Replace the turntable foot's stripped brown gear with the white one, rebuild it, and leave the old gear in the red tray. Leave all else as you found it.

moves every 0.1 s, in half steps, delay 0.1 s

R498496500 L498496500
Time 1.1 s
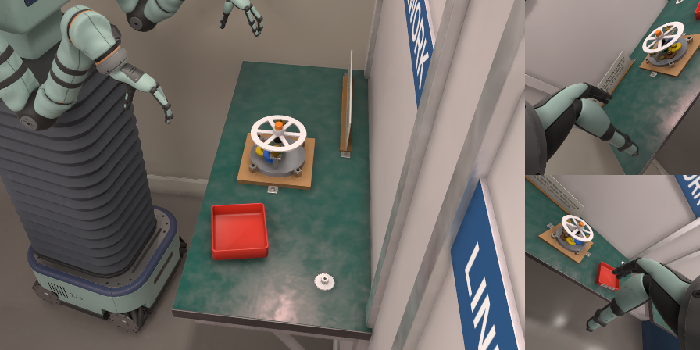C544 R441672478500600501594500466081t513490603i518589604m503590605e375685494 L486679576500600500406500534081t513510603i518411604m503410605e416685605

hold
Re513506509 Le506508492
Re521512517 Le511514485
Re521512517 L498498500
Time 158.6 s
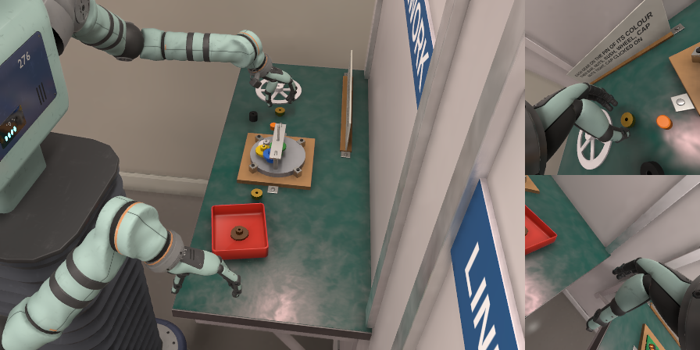C544 R478690381500600500600500504081t513490603i518589604m503590605e400687352 L513719550500600500408500461043t512488605i520433605m506433606e417669542

L499528496i500505500
L500522498t500495500i500505500m500506500
L498510499t500495500i500505500m500506500
Li500505500m500506500
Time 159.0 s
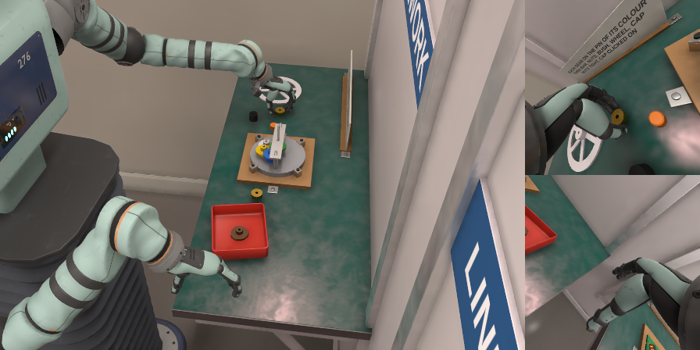C544 R478690381500600500600500504081t513490603i518589604m503590605e400687352 L513726550500600500408500461028t512481605i520440605m506441606e418671540

Lt500495500i500505500m500506500
Lt500495500i500505500m500506500
Lt500500499i500505500m500501499
Lt500497499i500501500m500503499
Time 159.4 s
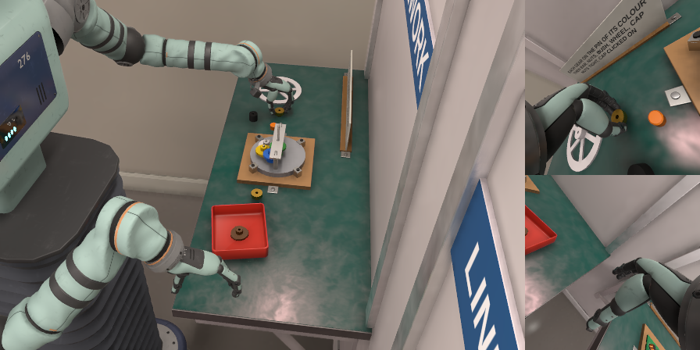C544 R478690381500600500600500504081t513490603i518589604m503590605e400687352 L513726550500600500408500461021t513479605i520445605m506445606e418671540

Lt501491498i499502499m499504498
Lt501486497i499503499m499506498
hold
L498494499i499505499m500506498
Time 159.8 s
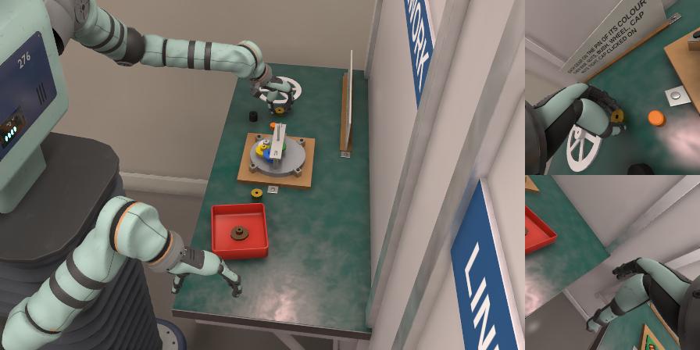C544 R478690381500600500600500504081t513490603i518589604m503590605e400687352 L513726550500600500408500461020t513478605i520445605m505446606e418671540

L498484499t501489497
L500474498
L498466492500496500500
L496462484500490500500
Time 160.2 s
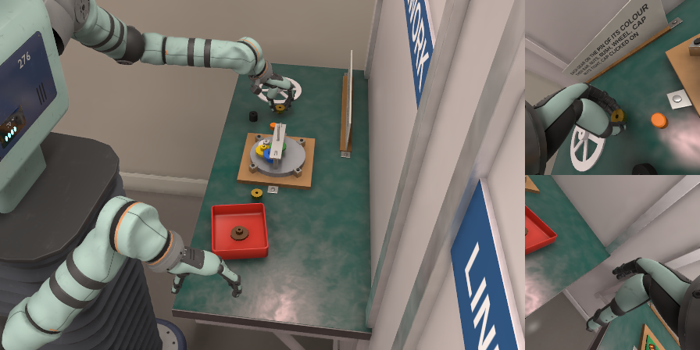C544 R478690381500600500600500504081t513490603i518589604m503590605e400687352 L513722549500600500408500461020t513477604i520445606m505445606e418670541

L497460472500482500500t500488497i500506498m500507497
L498458461500474500500m500508497
L498456453500468500500
L498456451500466500500
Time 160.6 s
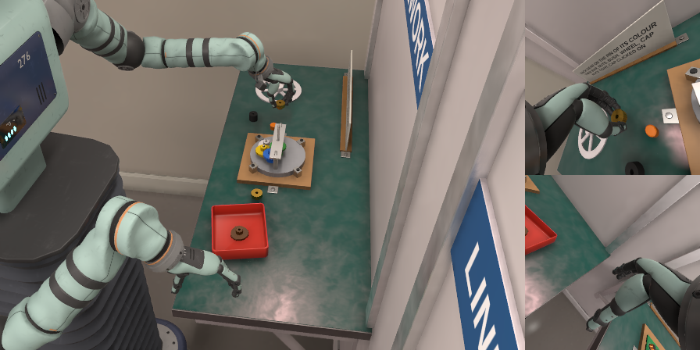C544 R478690381500600500600500503081t513490603i518589604m503590605e400687352 L513714543500600500415500447020t512478604i520445605m506446606e419673538

L497458449500468500500
L496460450500468500500
L497462449500466500500
L497464449500466500500
